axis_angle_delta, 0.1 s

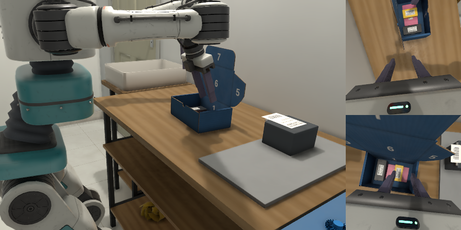R 547 -54 895, 37 1 -93, 4 -100 0, 54. L 624 198 956, 0 -20 -98, -100 1 -1, 60. Base. Camera -17 -884 1189, 43 83 -35, 89 -45 3

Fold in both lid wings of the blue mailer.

right position: -0.1 -4.3 1.9; rotation: -0.08 0.10 0.99 13.8; gripper: 6.0
left position: 0.0 0.0 0.0; rotation: 0.94 -0.23 0.24 0.1
base: 0.0 0.0 0.0
